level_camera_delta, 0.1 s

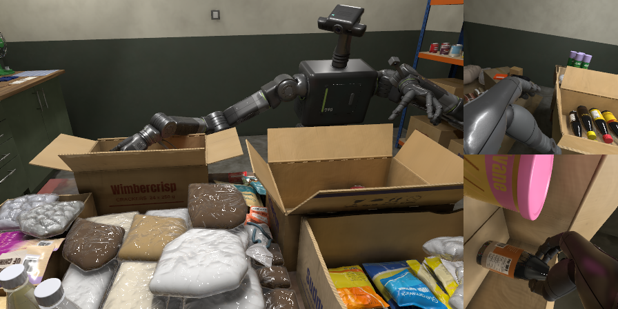R -408 452 890, -88 48 -2, 2 -2 -100, 33, tips 15 22 124, 24 72 125, 6 68 125, -10 43 56, -22 42 51. L 545 299 889, -54 63 -56, -53 26 80, 96, tips 15 12 123, 21 -106 124, 4 -106 125, -13 -107 122, -28 -104 102. Camera 577, -1 42 91, 100 2 0

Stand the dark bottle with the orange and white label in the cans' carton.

R497505501501500499485t502531490i498485496m500485494r500500500l500500500 L495499499500500500500
